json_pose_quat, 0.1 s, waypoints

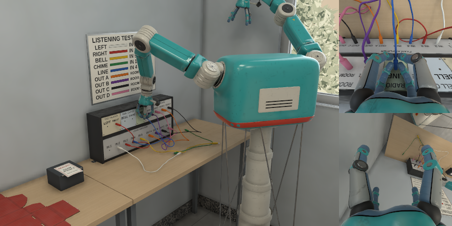R 480 -90 1447, 14 10 -98, -17 98 7, 126, tips 0 -73 123, 72 0 123, 0 72 123, -72 0 123. L 367 498 957, 15 8 -98, -97 19 -14, 17, tips 0 16 123, 14 0 123, 0 -15 123, -15 0 123. Base. Camera -1316 776 1485, 93 -23 -29, -24 -97 -1
{"right": {"position": [0.480, -0.090, 1.447], "rotation": [0.076, -0.080, 0.993, 0.043], "gripper": 0.126, "thumb": [0.000, -0.073, 0.123], "index": [0.072, 0.000, 0.123], "middle": [0.000, 0.072, 0.123], "ring": [-0.072, 0.000, 0.123]}, "left": {"position": [0.367, 0.498, 0.957], "rotation": [0.086, -0.637, 0.766, -0.017], "gripper": 0.017, "thumb": [0.000, 0.016, 0.123], "index": [0.014, 0.000, 0.123], "middle": [0.000, -0.015, 0.123], "ring": [-0.015, 0.000, 0.123]}, "base": [0.000, 0.000, 0.000]}

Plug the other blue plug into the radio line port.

{"right": {"position": [0.480, -0.090, 1.448], "rotation": [0.072, -0.074, 0.994, 0.041]}, "left": {"gripper": 0.021, "thumb": [0.000, 0.019, 0.123], "index": [0.019, 0.000, 0.123], "middle": [0.000, -0.019, 0.123], "ring": [-0.020, 0.000, 0.123]}, "base": [-0.001, 0.000, 0.001]}
